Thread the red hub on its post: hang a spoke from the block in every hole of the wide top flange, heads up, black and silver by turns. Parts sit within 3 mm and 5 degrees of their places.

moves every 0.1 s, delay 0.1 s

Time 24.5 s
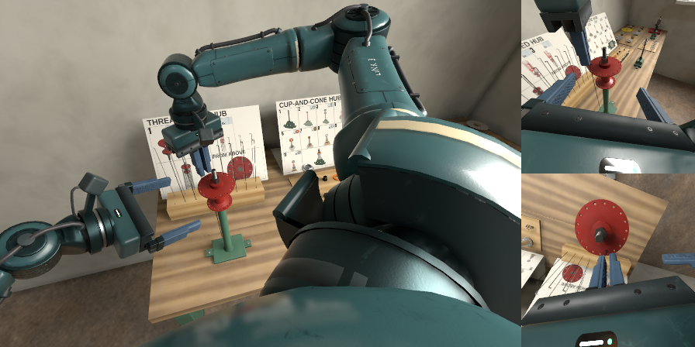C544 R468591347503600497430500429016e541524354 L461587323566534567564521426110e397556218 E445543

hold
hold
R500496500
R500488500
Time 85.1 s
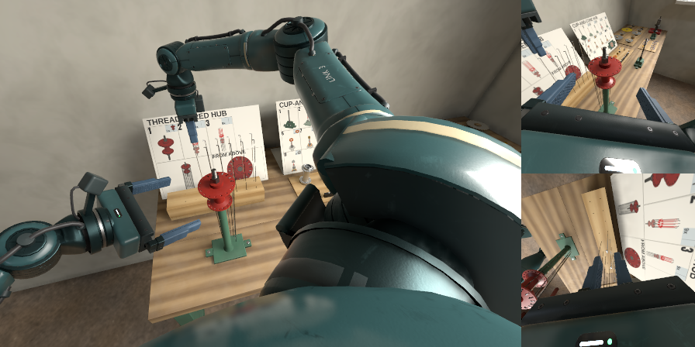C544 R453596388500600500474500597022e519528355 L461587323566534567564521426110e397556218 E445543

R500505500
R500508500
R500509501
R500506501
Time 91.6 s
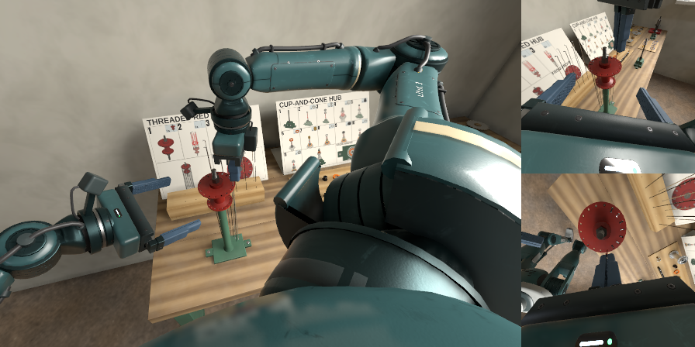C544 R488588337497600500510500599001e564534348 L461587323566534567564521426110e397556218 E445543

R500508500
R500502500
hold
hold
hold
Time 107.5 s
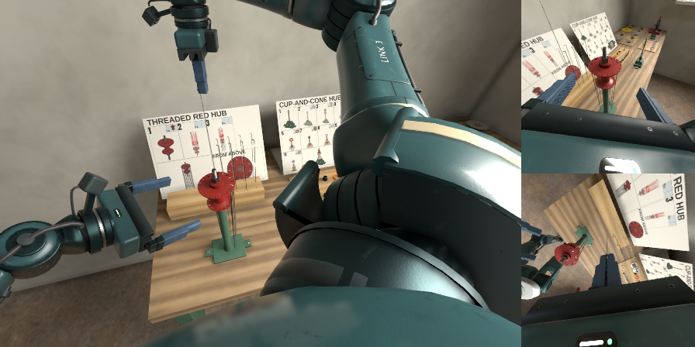C544 R469553376499600500502500600001e537515352 L461587323566534567564521426110e397556218 E445543

R520446463500524501500e515484491
R520448460499525500500e513484491
R521452455499525500500e513482489
R523465449500525500500e519483487
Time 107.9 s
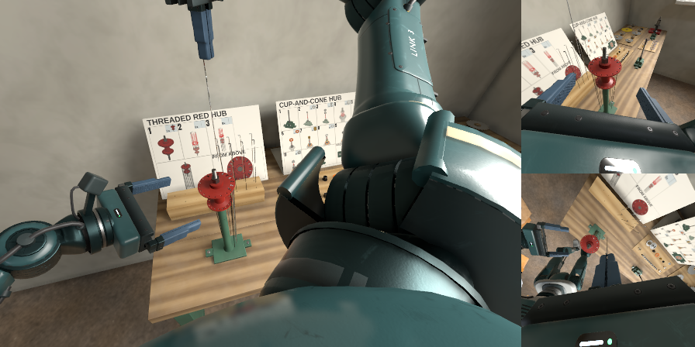C544 R477531360498600501538500593001e545509348 L461587323566534567564521426110e397556218 E445543

R525483444500524501500e523490488
R519496444500522501500e519494490
R508503450499519500500e508492492
R499507463499513500500
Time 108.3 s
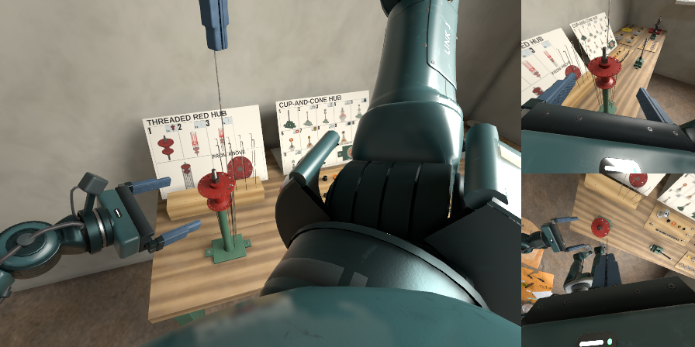C544 R486524335497600504568499573001e553503343 L461587323566534567564521426110e396556218 E445543

R496511479499507500500
R497510491
R499506497e498505504
hold
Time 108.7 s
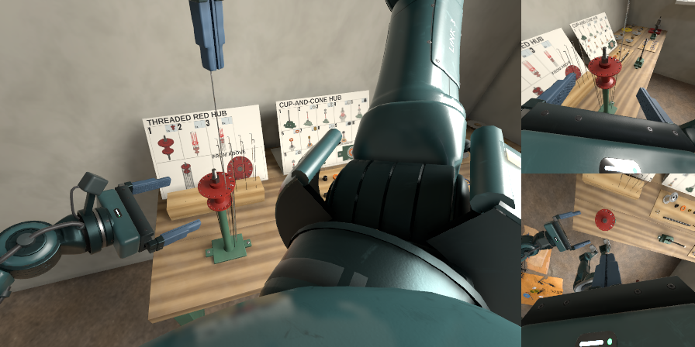C544 R485527329497600503573500569001e553502342 L461587323566534567564521426110e397556218 E445543

hold
hold
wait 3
R500501500
R500503498
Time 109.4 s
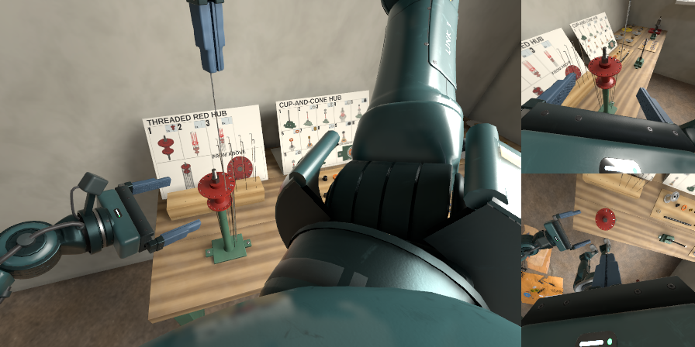C544 R485527329497600503572500569001e553503343 L461587323566534567564521426110e397556218 E445543

R500505498
R500506499
R500506500
R500505500
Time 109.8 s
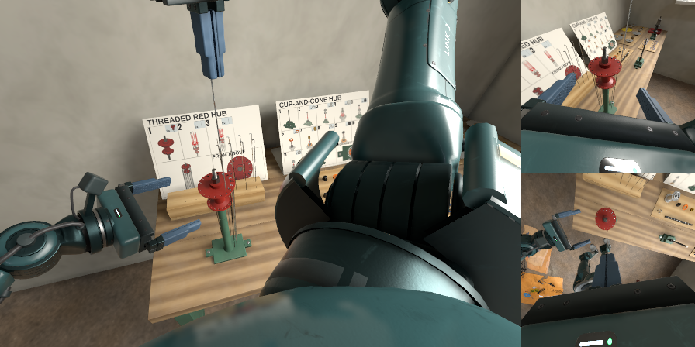C544 R485529328497600503572500569001e553504344 L461587323566534567564521426110e397556218 E445543

R500503500
hold
hold
R500501500
R500508500
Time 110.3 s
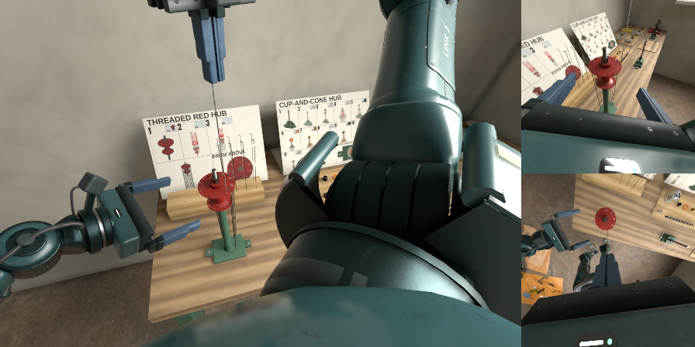C544 R485531328497600503572500569001e554505344 L461587323566534567564521426110e397556218 E445543

R499518501
R499532502
R499544502500501500500
R499551501e507520506
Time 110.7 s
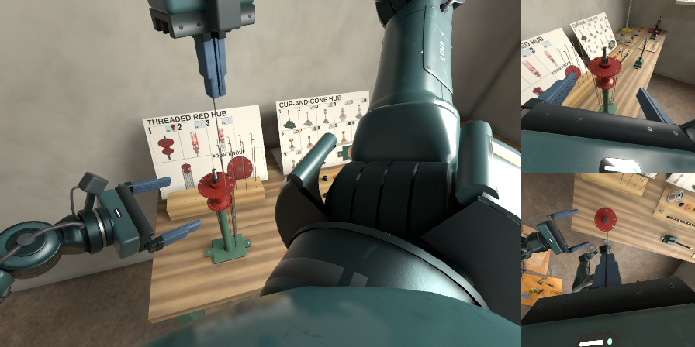C544 R485538329497600503572500569001e554509346 L461587323566534567564521426110e397556218 E445543

R499552501
R499553502
R499554502
R498553502
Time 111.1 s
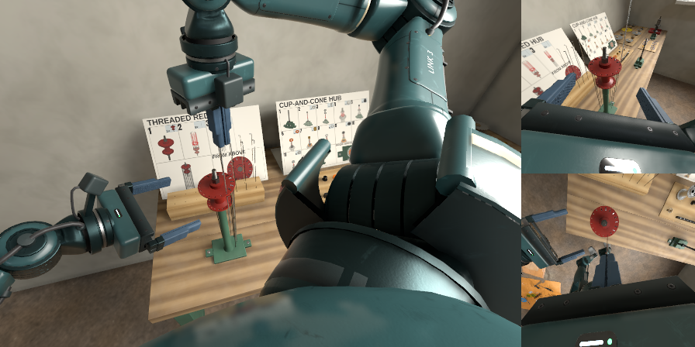C544 R485561329498600503573500568001e557518348 L461587323566534567564521426110e397556218 E445543

R498552501e500522505
R499546501e499520504
R499538501e500518504
R499528501e500513503
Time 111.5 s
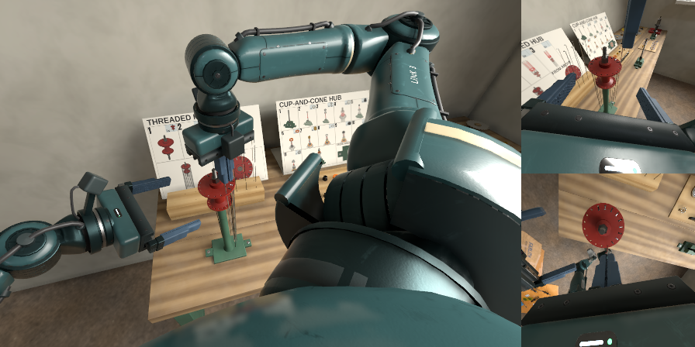C544 R484582330498600503573500568001e557527350 L461587323566534567564521426110e397556218 E445543

R500518500
R499508500
hold
R500500501
